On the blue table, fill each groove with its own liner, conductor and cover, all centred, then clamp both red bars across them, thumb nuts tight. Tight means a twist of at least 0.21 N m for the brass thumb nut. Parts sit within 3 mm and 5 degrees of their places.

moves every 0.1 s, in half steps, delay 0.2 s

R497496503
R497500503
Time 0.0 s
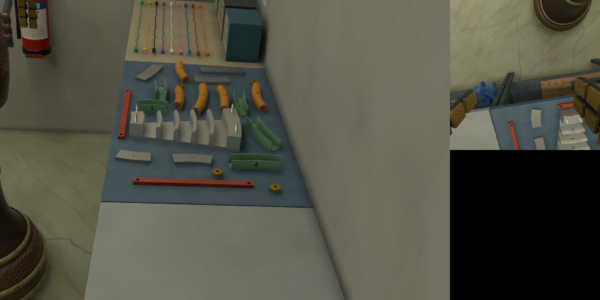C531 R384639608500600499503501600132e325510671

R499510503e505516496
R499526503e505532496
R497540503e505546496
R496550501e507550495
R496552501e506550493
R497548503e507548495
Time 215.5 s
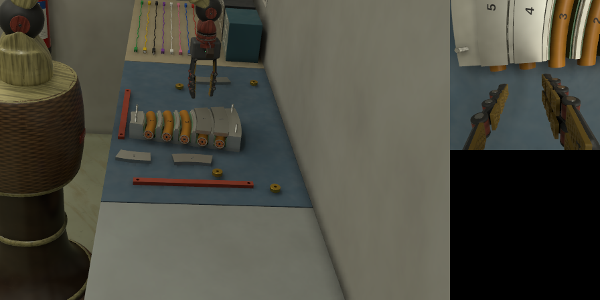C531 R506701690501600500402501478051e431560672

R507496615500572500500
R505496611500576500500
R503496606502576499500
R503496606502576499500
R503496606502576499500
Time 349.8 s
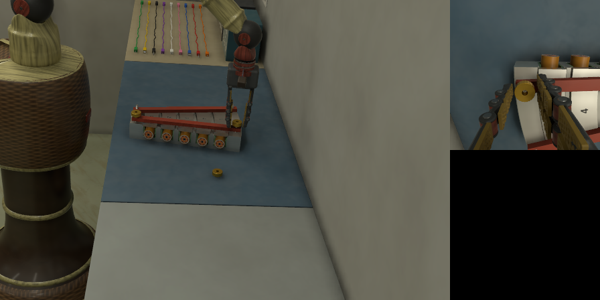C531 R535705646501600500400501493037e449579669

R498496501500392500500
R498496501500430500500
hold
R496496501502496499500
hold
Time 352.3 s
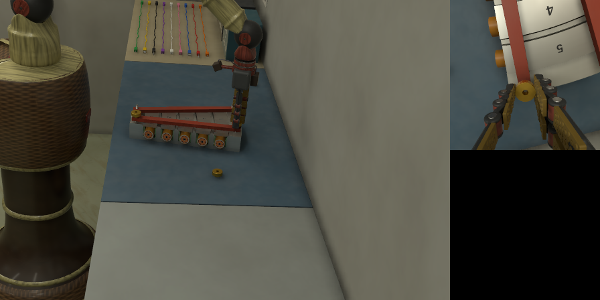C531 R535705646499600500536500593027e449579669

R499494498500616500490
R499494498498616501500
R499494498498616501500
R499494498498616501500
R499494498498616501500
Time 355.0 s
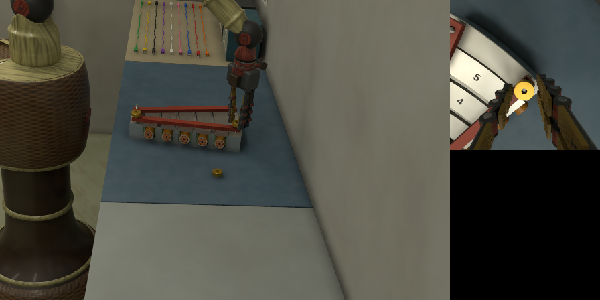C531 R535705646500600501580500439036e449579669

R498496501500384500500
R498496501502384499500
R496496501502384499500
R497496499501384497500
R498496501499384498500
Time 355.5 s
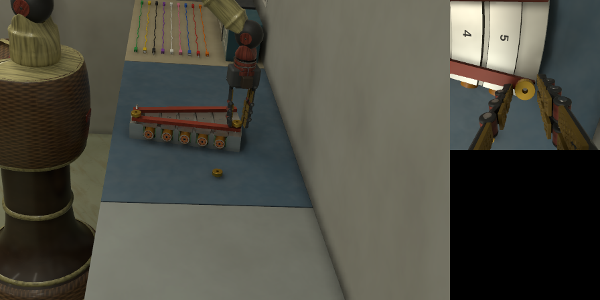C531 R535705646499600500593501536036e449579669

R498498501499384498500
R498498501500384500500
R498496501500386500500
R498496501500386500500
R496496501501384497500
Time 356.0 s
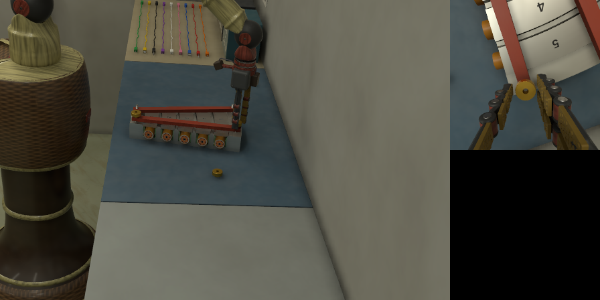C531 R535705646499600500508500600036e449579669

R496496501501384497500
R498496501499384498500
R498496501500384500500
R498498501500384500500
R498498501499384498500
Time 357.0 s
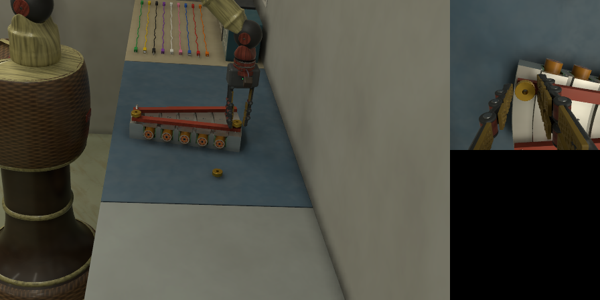C531 R535705646500600500404500472036e449579669

R496496501502430499500
R496496501500472500500
hold
hold
R497496499500500500500
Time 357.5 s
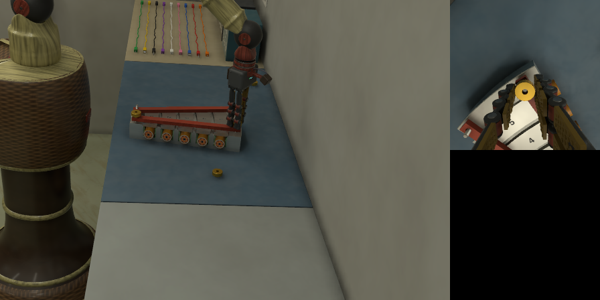C531 R535705646500600501446501416028e449579669

hold
hold
R497496499500546500500
R497496499500590500500
R497496499498614501500
R497496499498616501500
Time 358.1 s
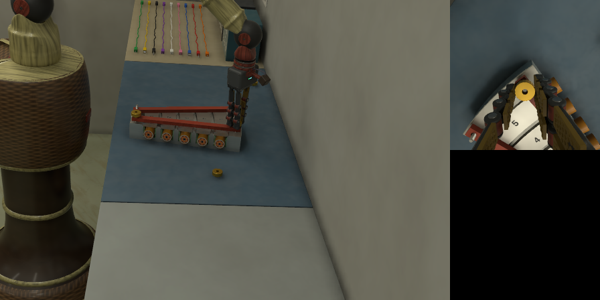C531 R535705646501600500431501428027e449579669

R497496499499616503500
R497496499501616502500
R497496499501616502500
R497496499498616501500
R497496499498616501500
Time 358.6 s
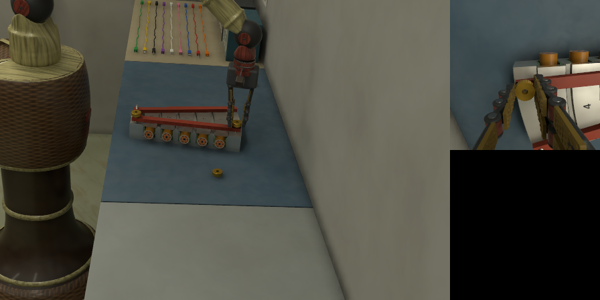C531 R535705646501600500405501531027e449579669

R497496499499616503500
R497496499501616502500
R497496499500616500500
R497496499500616500500
R497496499500616500500
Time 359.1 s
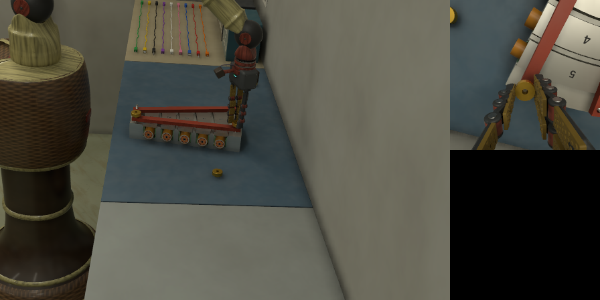C531 R535705646500600500466500594027e449579669

R497496499498616501500
R497496499498616501500
R497496499501616502500
R497496499501616502500
R497496499498616501500
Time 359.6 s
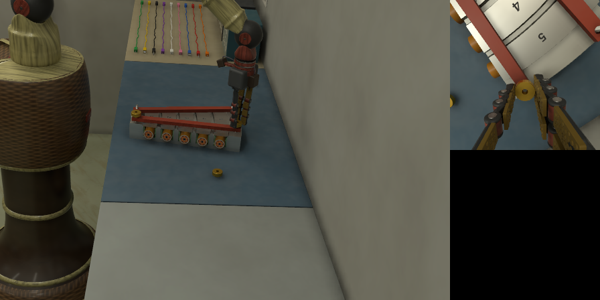C531 R535705646500600500562500578027e449579669

R497496499498616501500
R497494499498616501500
R497494499501616502500
R497494499499616503500
R497494499499616503500
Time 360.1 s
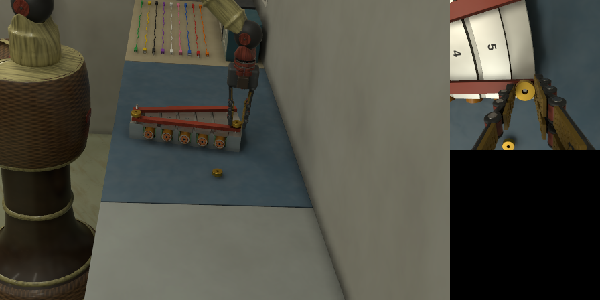C531 R535705646500600500599500488027e449579669

R497494499499616503500
R497494499500616500510
R497494499500616500509
R497494499499608503500
R497494499499572503500
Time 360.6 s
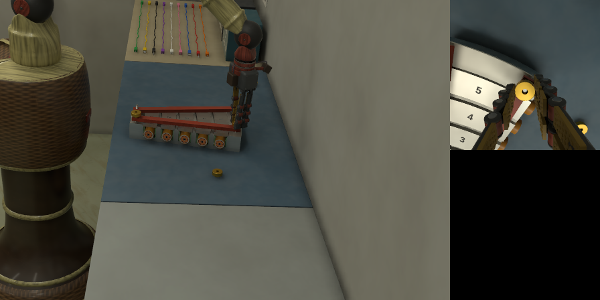C531 R535705646501600501542500409027e449579669

hold
hold
hold
hold
hold
R496496501502456499500
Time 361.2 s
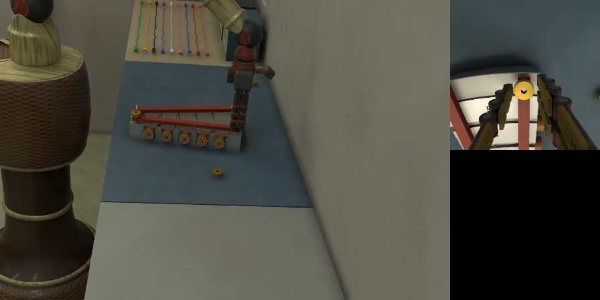C531 R535705646500600500502500400037e449579669

R496496501501410497500
R498496501499386498500
R498498501499384498500
R498498501500384500500
R498498501502384499500
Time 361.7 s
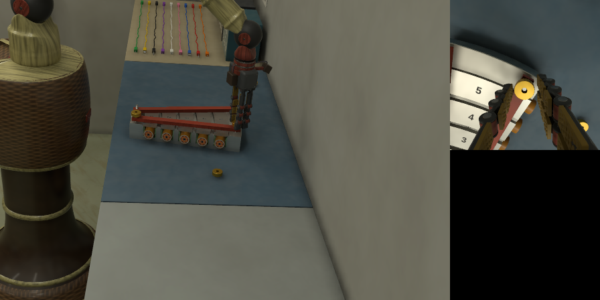C531 R535705646500600500557500418037e449579669

R498496501502384499500
R496496501500384500500
R496494501499384498500
R498496501499384498500
R498496501502384499500
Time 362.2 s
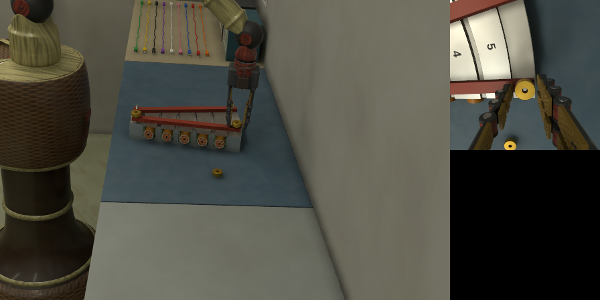C531 R535705646499600500600501506037e449579669

R498498501500384500500
R498496501500384500500
R498496501499384498500
R498496501502384499500
R496496501502384499500
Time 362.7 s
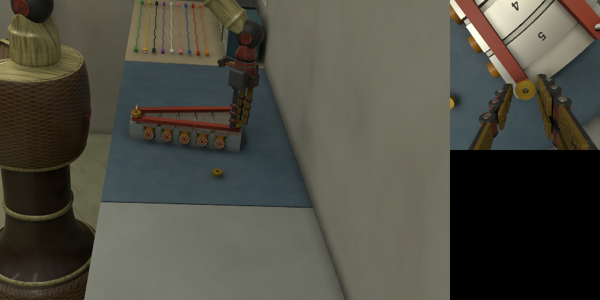C531 R535705646499600499547501588037e449579669

R498496501500386500500
R498496501499386498500
R498498501501384497500
R496498501501384497500
R498496501500384500500
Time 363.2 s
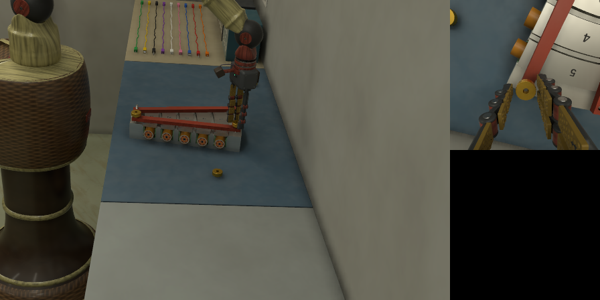C531 R535705646500600499450501587037e449579669

R498496501499384498500
R498496501499384498500
R496498501499384498500
R498496501500384500500
R498496501502384499483
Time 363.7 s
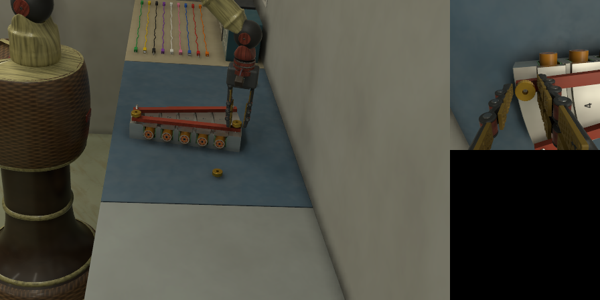C531 R535705646501600499400501503037e449579669

R498496501502384499500
R496496501499392498500
R496496501499430498500
R498496501500472500500
hold
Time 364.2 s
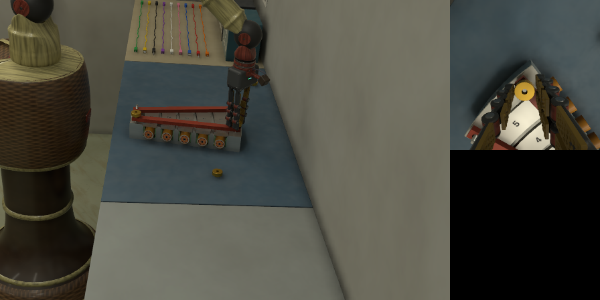C531 R535705646501600500442500419029e449579669

R497496499500500500500
hold
R497496499500500500490
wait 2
R497496499500546500500
R497496499500590500500
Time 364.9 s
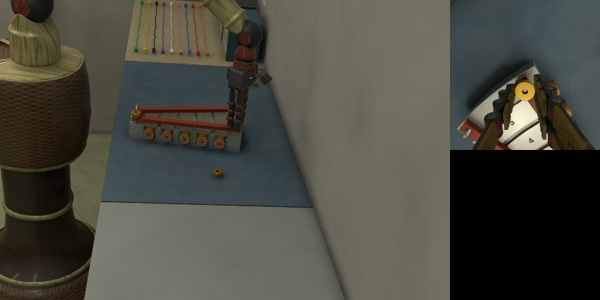C531 R535705646500600500446500416027e449579669

R497496499500614500500
R497496499498616501500
R497496499499616503500
R498496501499616503500
R498496501501616502500
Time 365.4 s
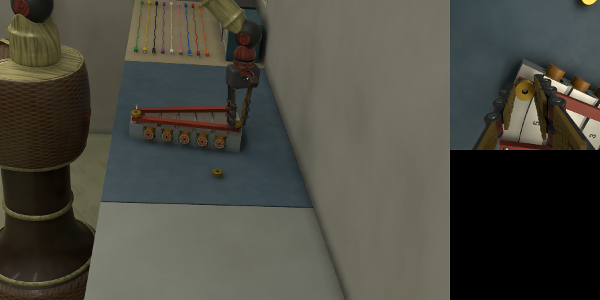C531 R535705646501600500404501470027e449579669

R497496499500616500500
R497496499500616500500
R497496499499616503500
R497496499499616503500
R497496499501616502500
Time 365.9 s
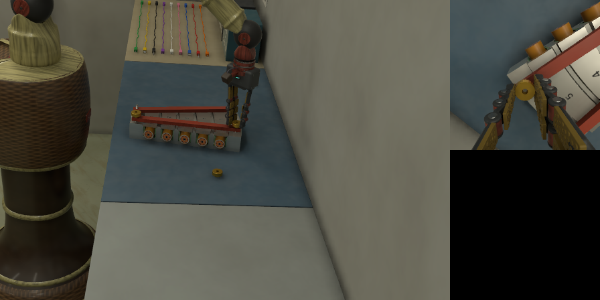C531 R535705646501600500425501566027e449579669

R497496499500616500500
R497496499500616500500
R499496498498616501500
R499496498498616501500
R499496498498616501500
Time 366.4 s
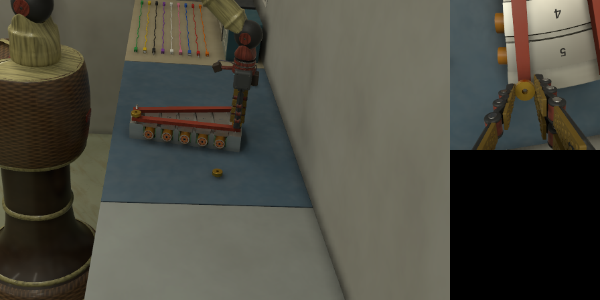C531 R535705646500600500516500599027e449579669

R497496499498616501500
R497496499498616501500
R497496499499616503500
R497496499499616503500
R497494499499616503500
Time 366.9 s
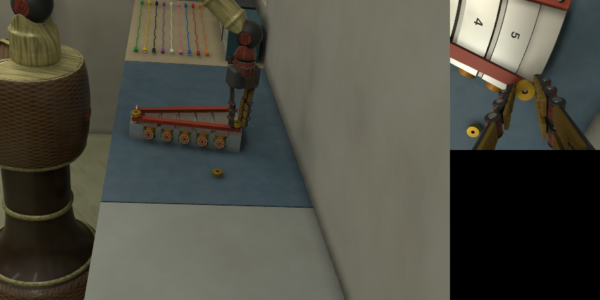C531 R535705646500600500593500538027e449579669

R497494499498616501500
R497494499498616501500
R497494499501616502500
R497494499501616502510
R497494499499616503509
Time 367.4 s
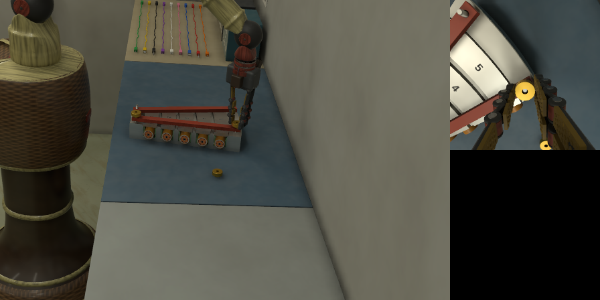C531 R535705646500600501581500441027e449579669

R497494499499608503500
R497494499500570500500
R497494499500528500500
hold
hold
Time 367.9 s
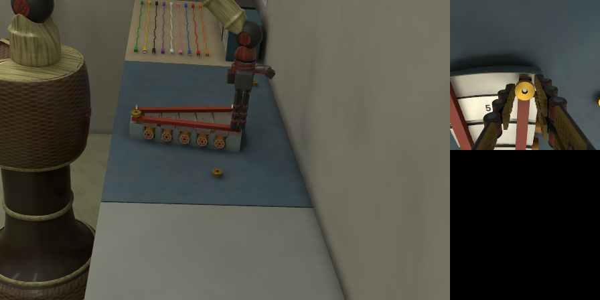C531 R535705646501600501504501400031e449579669

R499498503500500500500
hold
R496496501
hold
hold
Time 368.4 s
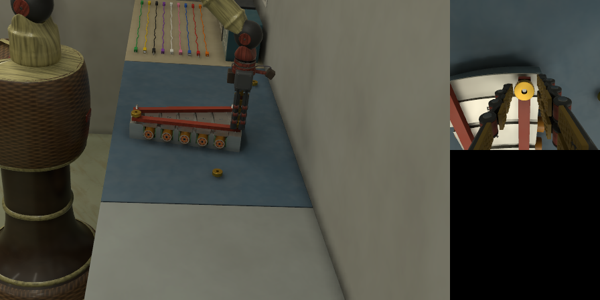C531 R535705646500600501502501400036e449579669

hold
R498500501500484500500
R498500501500464500500
R496500501500432500500
R498496501499406498500
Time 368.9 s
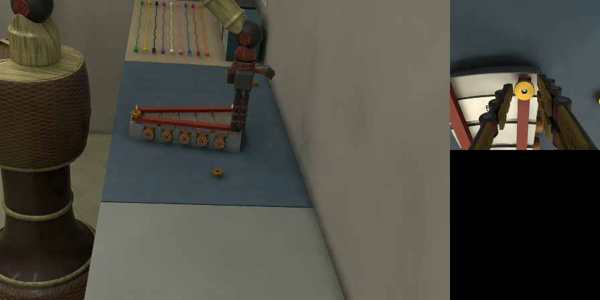C531 R535705646500600501509501400036e449579669

R498496501499390498500
R498496501499388498500
R496498501502388499500
R496496501502388499500
R498496501500386500500
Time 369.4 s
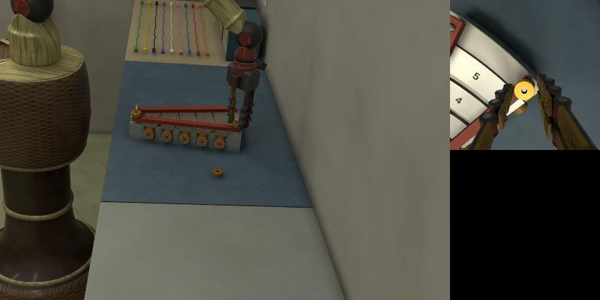C531 R535705646500600500586500449036e449580669

R498496501499386498500
R498496501500388500500
R498496501500388500500
R498496501502388499500
R496498501502386499500
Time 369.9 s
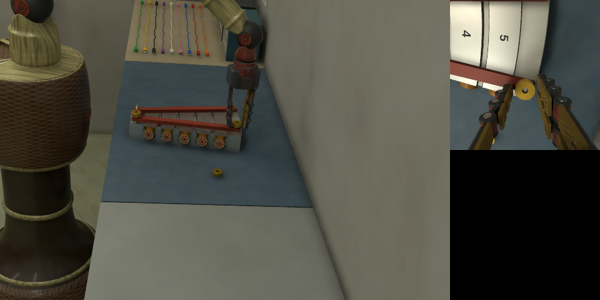C531 R535705646499600500594501535036e449580669

R496496500501386497500
R498496501499388498500
R498496501499388498500
R498498501500388500500
R498498501500388500500
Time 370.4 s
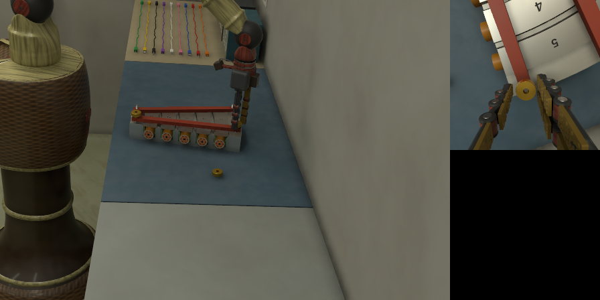C531 R535705646500600500522500598036e449579669

R498496501500388500500
R498496501501386497500
R498496501501386497500
R496496501499388498500
R496496501499388498500
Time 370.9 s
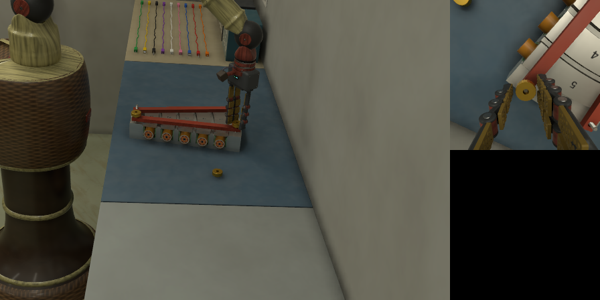C531 R535705646500600500430500571036e449579669

R498496501500386500500
R498496501500386500500
R498498501500388500500
R498498501501388497483
R498496501501388497500
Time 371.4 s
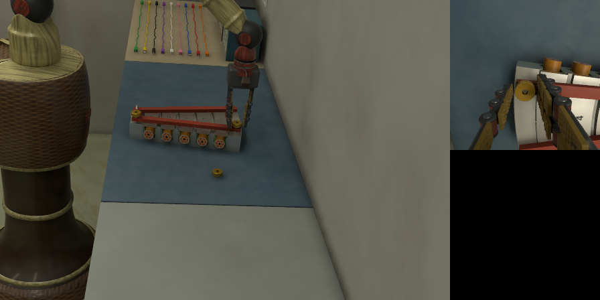C531 R535705646500600500402500480036e449579669

R498494501502394499500
R496496501500430500500
hold
hold
hold
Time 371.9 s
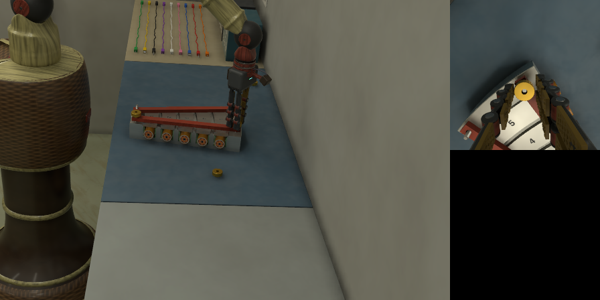C531 R535705646500600500446501416030e449579669

hold
hold
R496496500500542500500
R496496500500586500500
R496496500498610501500
R496496500499612503500
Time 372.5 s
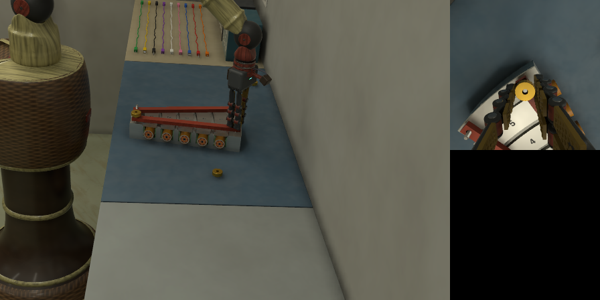C531 R535705646501600500439501421028e449579669

R496496500501614502500
R496496501501614502500
R496496501499612503500
R498496501499610503500
R498496501501610502490
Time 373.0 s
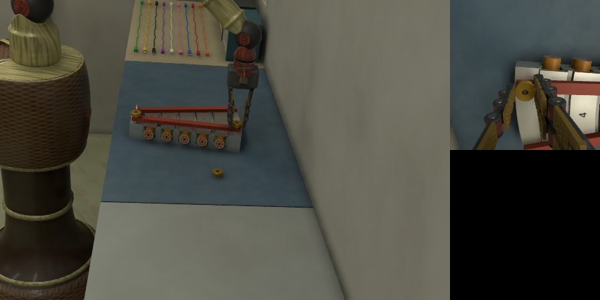C531 R535705646501600500400501507027e449579669

R498496501500612500500
R498496501500612500500
R500496500500610500500
R500496500500610500500
R500496500500612500500
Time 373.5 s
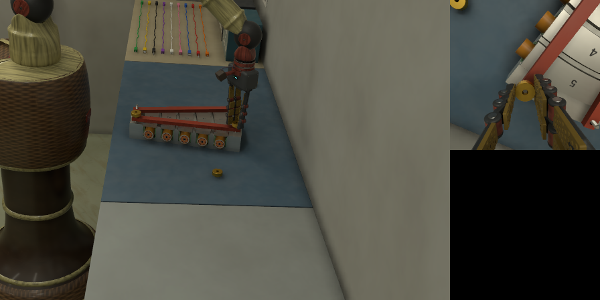C531 R535705646500600500449500586027e449579669

R500496500500612500500
R500496500500610500500
R499496498501610502500
R499496498499612503500
R499496498498612501500
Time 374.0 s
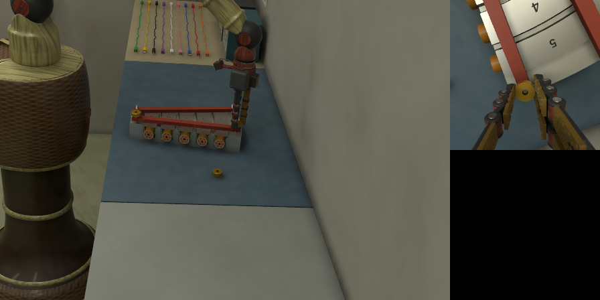C531 R535706646500600500551500586027e449580669

R499496498498612501500
R499496496498610501500
R499496496498610501500
R499496496498612501500
R497496497498612501500
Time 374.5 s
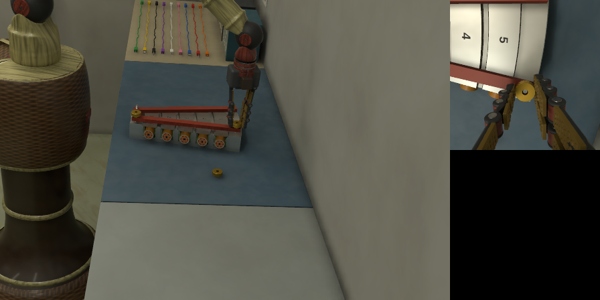C531 R535706646499600501599501516027e449580669

R497494497498612501500
R497494497498614501500
R494494496499614503500
R497496499500608500500
R499496498498578501500
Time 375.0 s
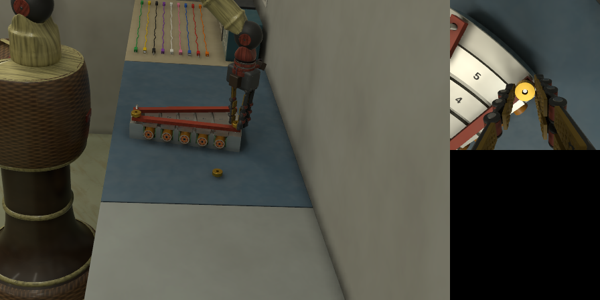C531 R535705646500600501569501428028e449579669

R497496497498544501500
R495496498498522501500
R493496498500518500500
R495496498500512500500
hold
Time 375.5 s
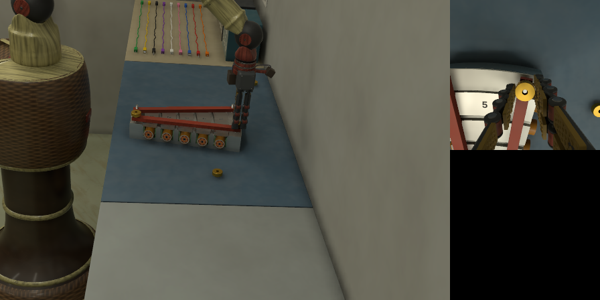C531 R535705646500600500518500402028e449579669

hold
R496496500500502500510
R496496500500502500509
hold
hold
hold
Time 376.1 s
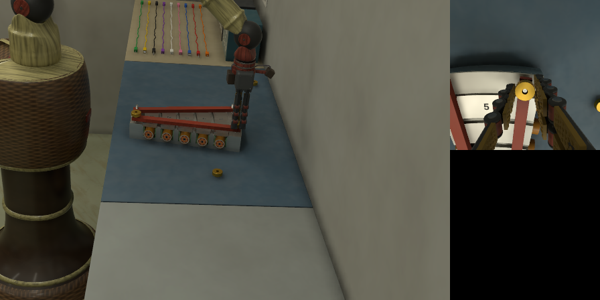C531 R535705646501600501513501401029e449579669

R498498501
hold
hold
hold
R492472501500488500503
R484450502500474500500
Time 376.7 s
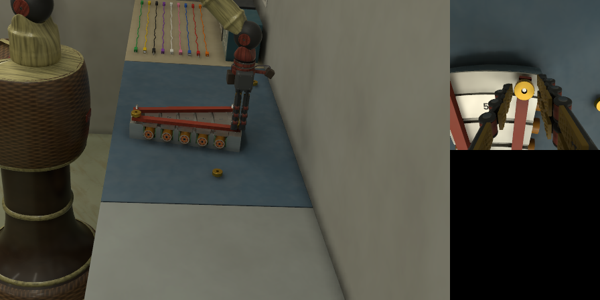C531 R535705646500600501512501401037e449579669

R462448501500446500500
R439470503500420500500
R430486502500406500500
R435490503500404500500
R439494502500404500500
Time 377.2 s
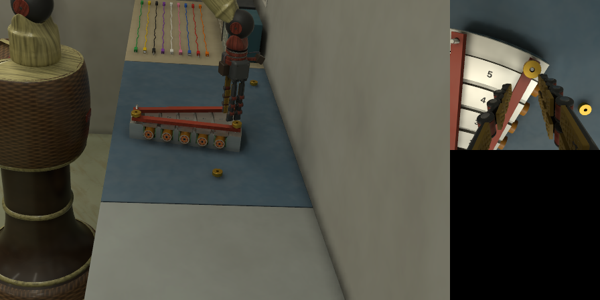C531 R526698646500600500553500415040e442572670

R441496503500402500500
R441496503501402502500
R444496504501402502500
R445496501500404500500
R445496501500404500500
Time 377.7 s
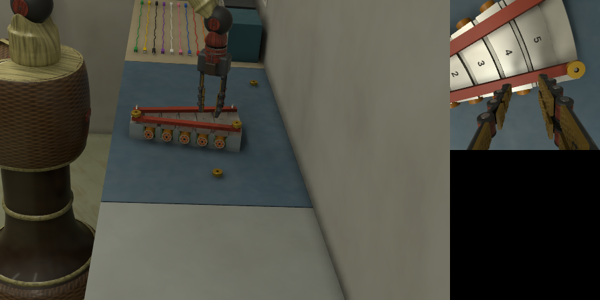C531 R510697647500600500600500493040e431563671

R445496501500404500500
R446496503501402502500
R448496502500402500500
R448498502500402500500
R448498502500404500500
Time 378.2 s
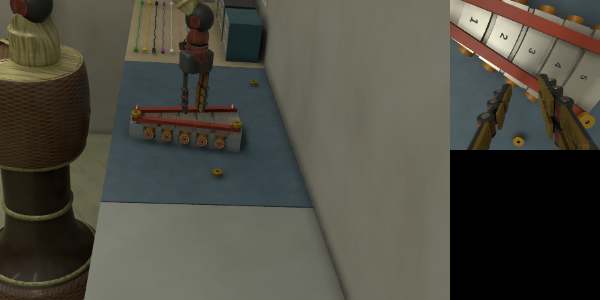C531 R498697647500600500577500564040e424559672

R448496502501404502500
R448496502500404500500
R446498503500402500500
R444498504500402500500
R445496501500402500500
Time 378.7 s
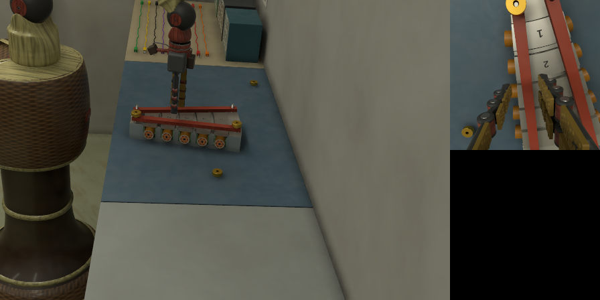C531 R485697647500600500502500600040e416554673

R443496502500404500500
R441498503500404500500
R439498503500404500500
R437498502500402500500
R432504502500404500500
